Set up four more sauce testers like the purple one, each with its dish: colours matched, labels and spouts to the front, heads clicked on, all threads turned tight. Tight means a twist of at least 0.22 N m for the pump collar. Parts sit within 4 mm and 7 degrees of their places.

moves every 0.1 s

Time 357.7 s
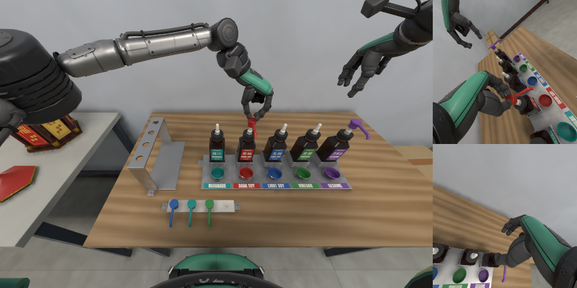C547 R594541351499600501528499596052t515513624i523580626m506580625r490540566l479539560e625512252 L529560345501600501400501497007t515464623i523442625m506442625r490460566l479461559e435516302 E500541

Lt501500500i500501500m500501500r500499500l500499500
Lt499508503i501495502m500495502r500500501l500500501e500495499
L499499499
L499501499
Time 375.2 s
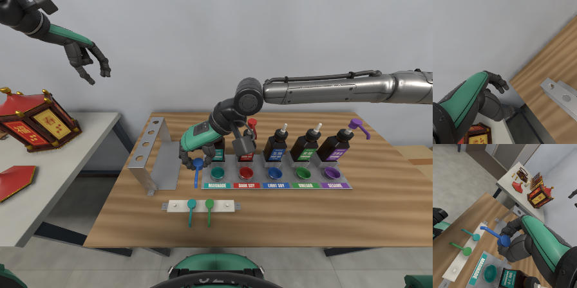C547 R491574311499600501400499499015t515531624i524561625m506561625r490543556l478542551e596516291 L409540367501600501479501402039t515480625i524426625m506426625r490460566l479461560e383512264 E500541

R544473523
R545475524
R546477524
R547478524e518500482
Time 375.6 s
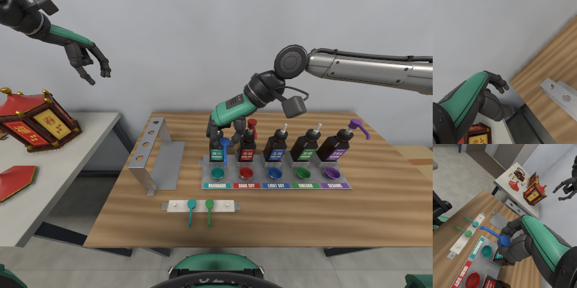C547 R509564320498600501400498499015t515531624i524561625m506561625r490543556l478542551e607517282 L409540367501600501479501402039t515480625i524426625m506426625r490460566l479461560e383512264 E500541

R547479524e516499483
R548480524e513499485 Le500497498
R548482524e511501487
R548483525500501499500e508500490
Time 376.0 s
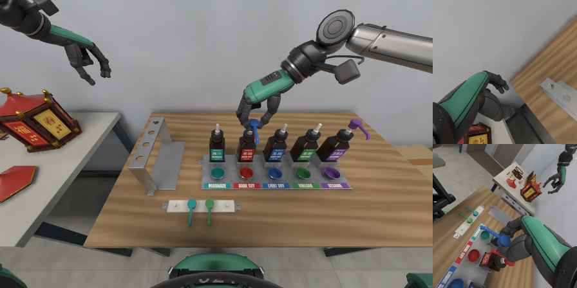C547 R529556330498600501400498499015t515531624i524561625m506561625r490543556l478542551e613517275 L409540367501600501479501402039t515480625i524426625m506426625r490460566l479461560e383511263 E500541

R549488524e505501494
R549493524e504502495
R548500525e503504497
R542514521e502507499
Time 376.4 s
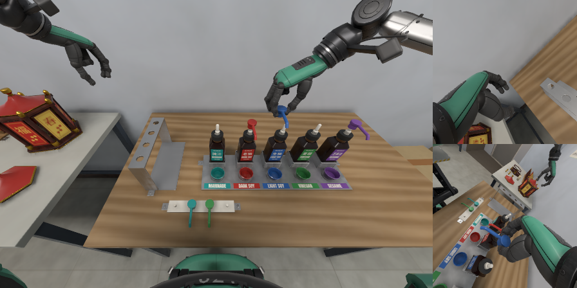C546 R549552340499600501400499500015t515531624i524561625m506561625r490543556l478542551e616518273 L409540367501600501479501402039t515480625i524426625m506426625r490460566l479461560e383511263 E500541

R533526516e502509499
R519526509 L500499500
R508523504
R502514500
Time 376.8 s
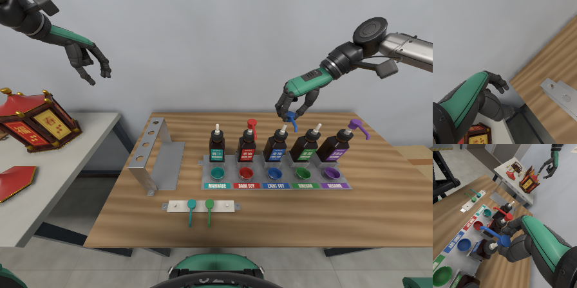C547 R558562344499600501400499500015t515531624i524561625m506561625r490543556l478542551e616521272 L409540367501600501479501402039t515480625i524426625m506426625r490460566l479461560e383511263 E500541

R500505500
hold
hold
R500500499
R500501499500499500500
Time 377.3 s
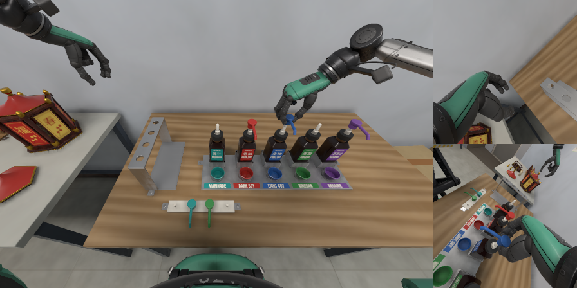C547 R558564344499600501400499500015t515531624i524561625m506561625r490543556l478542551e617522272 L409540367501600501479501402039t515480625i524426625m506426625r490460566l479461560e383511263 E500541

R500503499500497502500
R499504500501496504500
R499506500
R500506500500499501500
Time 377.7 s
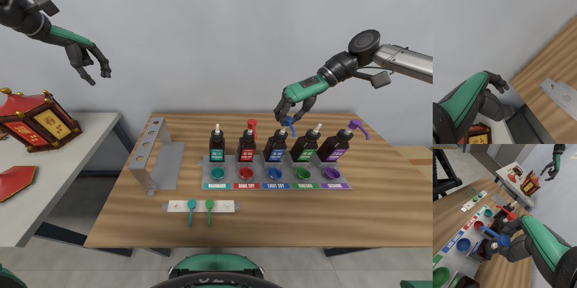C547 R558566344496600502400496496015t515531624i524561625m506561625r490543556l478542551e617523272 L409540367501600501479501402039t515480625i524426625m506426625r490460566l479461560e383511263 E500541

R500507500
R500507500498500500500
R500508500497500500500
R500509500497500500500
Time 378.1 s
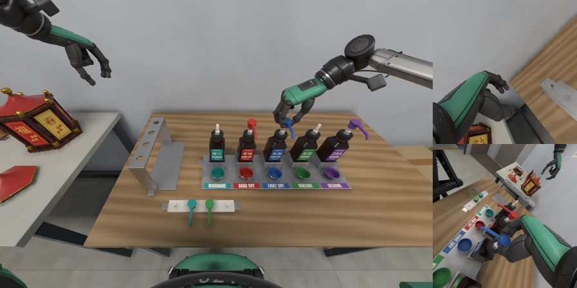C546 R558568345496600499400495496015t515531624i524561625m506561625r490543556l478542551e616524273 L409540367501600501479501402039t515480625i524426625m506426625r490460566l479461560e383511264 E500541

R500507500
R500506500
R500506500t503524492m500489496
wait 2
Rt501512497i499493498m500494498
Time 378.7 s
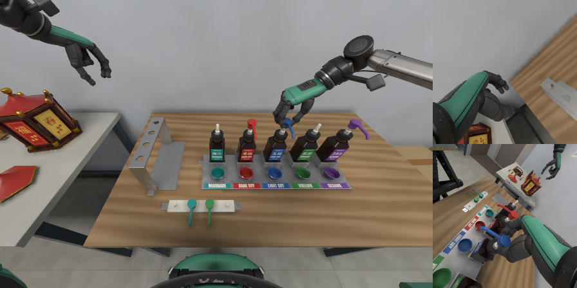C546 R558568345495600499400495496015t515530624i524560625m506560625r490543556l478542551e616524274 L409540367501600501479501402039t515480625i524426625m506426625r490460566l479461560e383511264 E500541

Rt500501500i500501500m499500500
Rt500499500m500501500
Rt500499500i500502500m500502500
Rt500499500i500502500m500502500
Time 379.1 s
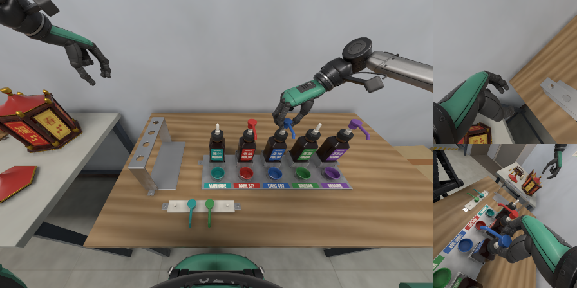C547 R558569344496600498400496496019t515528624i524562625m506562625r490543556l478542551e616524273 L409540367501600501479501402039t515480625i524426625m506426625r490460566l479461560e383511263 E500541

Rt500498500i500503500m500503500
Rt500493500i500508500m500508500r500498503l501498502
Rt500494500r500497504l500499503
Rt500497500r500498507l500498506
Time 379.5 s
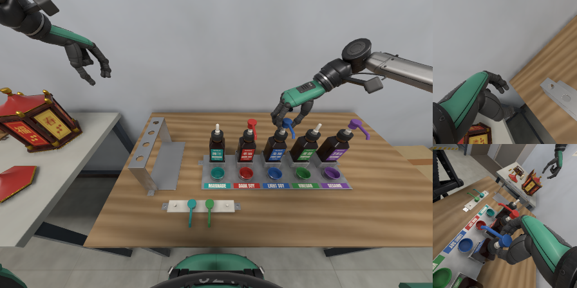C547 R558570344496600498400496496032t515523624i524569625m506569625r490541558l478540553e616525274 L409540367501600501479501402039t515480625i524426625m506426625r490460566l479461560e383511264 E500541

Rl500499504
R500497500r500500504
R500492500r500500502l501500502
R500485500r500500502
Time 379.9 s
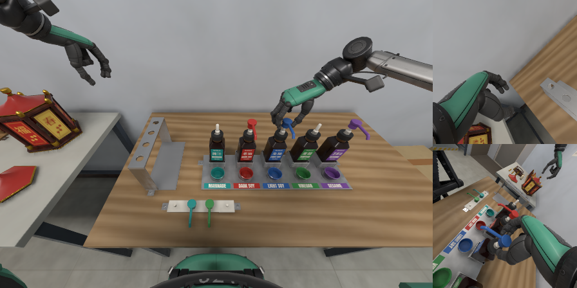C547 R558568344496600498400496496034t515522624i524571625m506571625r490540564l478539557e616524273 L409540367501600501479501402039t515480625i524426625m506426625r490460566l479461560e383511263 E500541

R500479499r500500502l500500502
R500479499501500499500
R500485499502500497500l500500501e500491499
R500493499502500496500
